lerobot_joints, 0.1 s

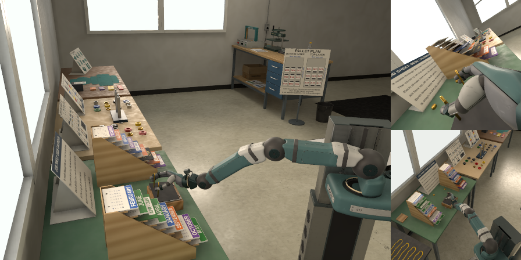R joints 98 83 49 -30 78, -29 -856 934, 47 -83 -28, -86 -50 3, 73, tips 15 2 124, 21 91 125, 5 90 125. Torso joints 698. Base. Camera 1230 -478 1750, -91 -14 -38, -16 99 2
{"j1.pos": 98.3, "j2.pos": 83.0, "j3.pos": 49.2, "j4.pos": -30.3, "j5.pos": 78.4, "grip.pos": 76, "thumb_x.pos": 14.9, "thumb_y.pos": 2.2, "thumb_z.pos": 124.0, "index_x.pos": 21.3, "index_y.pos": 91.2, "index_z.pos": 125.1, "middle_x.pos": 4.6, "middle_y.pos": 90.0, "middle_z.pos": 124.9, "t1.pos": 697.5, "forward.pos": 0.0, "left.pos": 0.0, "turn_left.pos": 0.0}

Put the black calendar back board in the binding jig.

{"j1.pos": 98.5, "j2.pos": 82.9, "j3.pos": 49.1, "j4.pos": -29.8, "j5.pos": 79.5, "grip.pos": 61, "thumb_x.pos": 18.0, "thumb_y.pos": 34.4, "thumb_z.pos": 121.9, "index_x.pos": 21.5, "index_y.pos": 70.9, "index_z.pos": 125.3, "middle_x.pos": 4.6, "middle_y.pos": 81.2, "middle_z.pos": 124.0, "t1.pos": 697.6, "forward.pos": 0.0, "left.pos": 0.0, "turn_left.pos": 0.0}
